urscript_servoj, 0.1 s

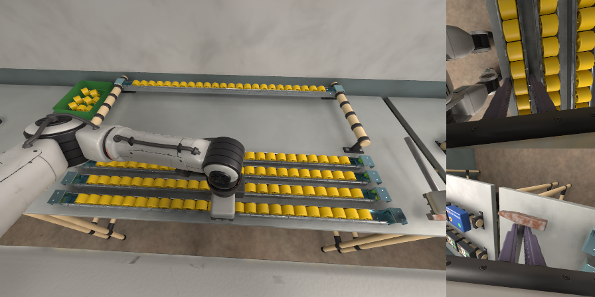R joints 30 100 -64 122 40 -68 46, 320 -591 48, 20 -54 -82, 6 84 -54, 14. L joints 66 16 -91 116 66 -94 9, 297 10 19, 0 0 -100, 100 -1 0, 39. Torso joints 385. Base. Head 3 54. Camera 143 3 524, 58 3 -81, 5 -100 0
servoj([0.5297, 1.7498, -1.1251, 2.1347, 0.7058, -1.1791, 0.8073]) # right
rq_move(227) # right
servoj([1.1567, 0.2811, -1.5821, 2.0263, 1.1579, -1.6350, 0.1572]) # left
rq_move(176) # left
set_torso([0.385])
set_base([0.000, 0.000, 0.0000])
set_head([0.0497, 0.9487])

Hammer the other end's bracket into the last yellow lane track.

servoj([0.5298, 1.7441, -1.1219, 2.1561, 0.6967, -1.2016, 0.8249]) # right
rq_move(254) # right
rq_move(197) # left
set_head([0.0515, 0.9486])
